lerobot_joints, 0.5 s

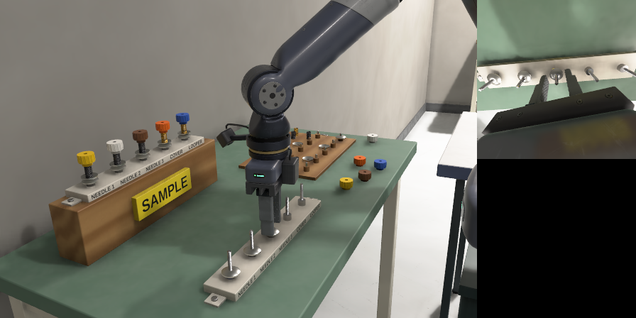R joints -40 49 79 0 52 28, 445 321 42, 0 0 -100, 21 -98 0, 35. Torso joints 529. Base. Camera 123 930 410, 50 -80 -35, -86 -51 -5
{"j1.pos": -39.8, "j2.pos": 48.8, "j3.pos": 79.4, "j4.pos": -0.2, "j5.pos": 51.8, "j6.pos": 27.9, "grip.pos": 32, "t1.pos": 529.2, "forward.pos": 0.0, "left.pos": 0.0, "turn_left.pos": 0.0}

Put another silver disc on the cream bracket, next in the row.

{"j1.pos": -34.3, "j2.pos": 38.4, "j3.pos": 83.1, "j4.pos": -0.2, "j5.pos": 58.5, "j6.pos": 22.4, "grip.pos": 32, "t1.pos": 529.1, "forward.pos": -0.1, "left.pos": 0.0, "turn_left.pos": 0.0}
